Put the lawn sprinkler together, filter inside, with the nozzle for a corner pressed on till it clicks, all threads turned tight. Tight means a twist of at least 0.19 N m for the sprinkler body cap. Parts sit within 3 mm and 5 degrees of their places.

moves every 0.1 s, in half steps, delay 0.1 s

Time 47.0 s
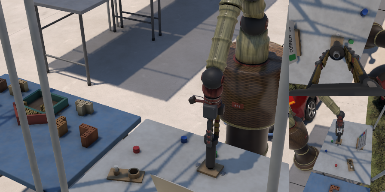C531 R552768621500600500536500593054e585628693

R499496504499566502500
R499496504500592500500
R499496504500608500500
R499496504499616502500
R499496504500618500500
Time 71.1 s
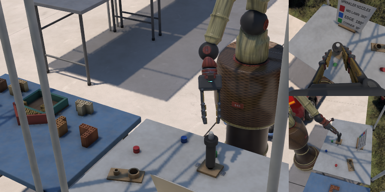C531 R554754635499581442400500502042e595618730

R516598554504504501500
R516598546504504501500
R517596536502506501500
R516590525502506501500
R512568516e492548483
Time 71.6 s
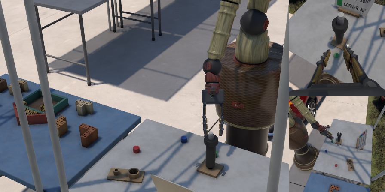C531 R558780646497583444400500506048e595634732

R506542508502502501500e486524477
R501518504500502500500e490510485
hold
hold
hold
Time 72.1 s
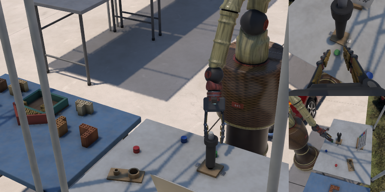C531 R559788648496583445400500508048e594641729

hold
hold
hold
hold
hold
R500506500
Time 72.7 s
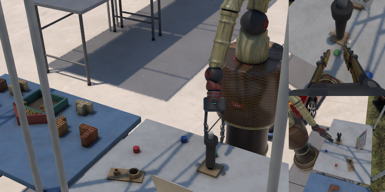C531 R559788648496583445400500508048e594641729

R499518496e488516482
R500536492e481526470
R499546489499500502490
R498548491e482536468
R498534491e479526465
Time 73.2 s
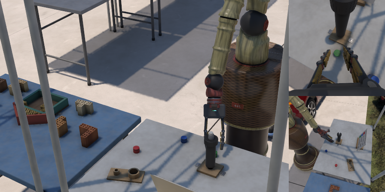C531 R559797645496583445400500508048e591646725

R497522495e482516474
R498512499e490512485
Re494504492
R501498502
hold
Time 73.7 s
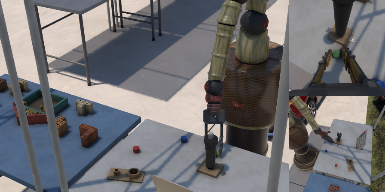C531 R559802644495583445400500508038e588650720

R499498502500500500478
R499496502
hold
hold
hold
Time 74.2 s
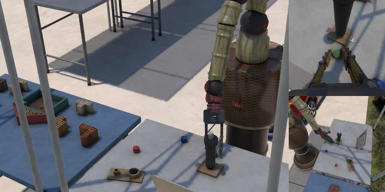C531 R559802644495583445400500508038e588650720

hold
hold
hold
hold
hold
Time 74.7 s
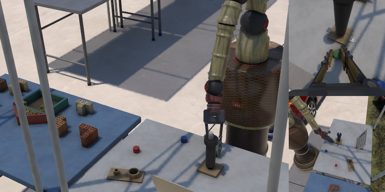C531 R559802644495583445400500508028e588650720

hold
hold
R499486502
R499472502
R499448502
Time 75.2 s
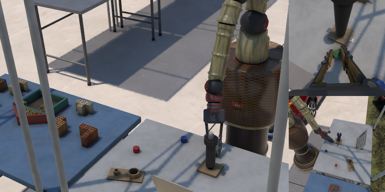C531 R559801644495583445400499508027e588650720

R501426502
R498402501501498498500
R496390501501496498500
R493384494501494498500
R491382487500494500500
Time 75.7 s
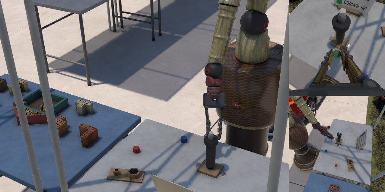C531 R558778644496583444400500507027e591632725

R491384473500494500500
R490392460501494498500
R487406440502494499500
R486426423501494498500
R485456413500494500500
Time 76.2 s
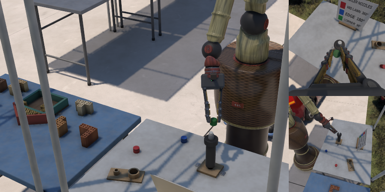C531 R556751633499584445400499502027e592610725

R484484415
R487500434498496499500
R490506460
R494502484
R499496498498500501500
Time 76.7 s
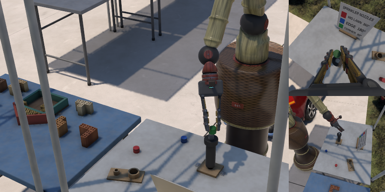C531 R552749615501584445400500498027e588611713

hold
hold
hold
hold
R497498503
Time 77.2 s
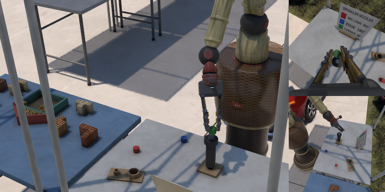C531 R552749615501583445400499498027e588612713

R497498503
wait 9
R501496504
hold
hold
hold
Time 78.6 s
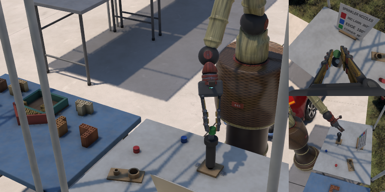C531 R552749615501583445400499498027e587612713

R501498513
R500500521
R500504531
R499506535
R498508529
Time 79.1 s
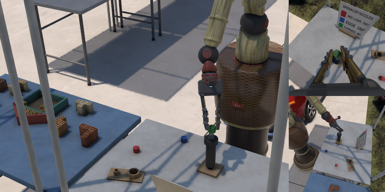C531 R552750619501583445400499498027e588611714

R500512516
R500514506
R499514504
R499510502
R501508504
